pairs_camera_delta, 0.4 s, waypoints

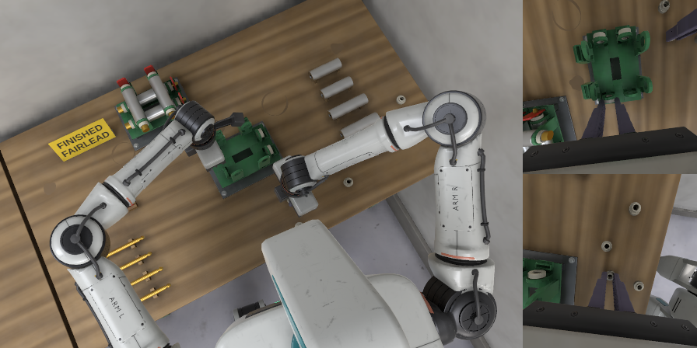R 76 61 1123, 1 24 97, 46 86 -21, 15. L -128 -42 1104, 1 24 97, 47 86 -21, 22. Base. Camera 1128, -1 -24 -97

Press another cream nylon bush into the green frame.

R: position x=-3 y=-8 z=-22 rotation rx=-1.0 ry=-1.3 rz=+0.3 grip=-14 | L: position x=-1 y=+1 z=+0 rotation rx=+0.0 ry=+0.0 rz=+0.1 grip=+14 | base forward=+0 left=+0 turn_left=+0.0
